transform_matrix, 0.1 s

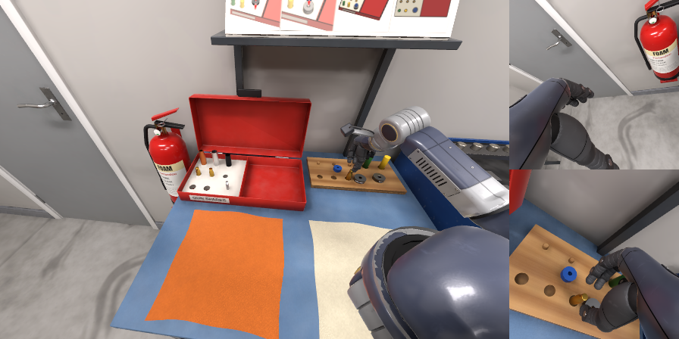R 414 -537 939, 0 0 -100, 81 -59 0, 30, tips 15 24 124, 24 69 125, 7 69 125, -10 41 66, -21 39 60. L 495 319 1178, 0 0 -100, -100 0 0, 96, tips 15 12 123, 21 -106 124, 4 -106 125, -13 -107 122, -28 -104 102. Base. Head -24 42. Camera 109 -35 1351, 68 -30 -67, -41 -91 0
right matrix: 0.591 0.807 -0.004 0.414 0.807 -0.591 -0.001 -0.537 -0.003 -0.003 -1.000 0.939; gripper: 0.030; thumb: 0.015 0.024 0.124; index: 0.024 0.069 0.125; middle: 0.007 0.069 0.125; ring: -0.010 0.041 0.066; little: -0.021 0.039 0.060
left matrix: 0.000 -1.000 -0.003 0.495 -1.000 0.000 0.000 0.319 0.000 0.003 -1.000 1.178; gripper: 0.096; thumb: 0.015 0.012 0.123; index: 0.021 -0.106 0.124; middle: 0.004 -0.106 0.125; ring: -0.013 -0.107 0.122; little: -0.028 -0.104 0.102
base: 0.000 0.000 0.000
head: -0.418 0.734

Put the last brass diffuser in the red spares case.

right matrix: 0.593 0.806 -0.003 0.412 0.806 -0.593 -0.003 -0.543 -0.004 0.000 -1.000 0.924; little: -0.021 0.039 0.059
left matrix: 0.000 -1.000 -0.003 0.494 -1.000 0.000 0.000 0.320 0.000 0.003 -1.000 1.178
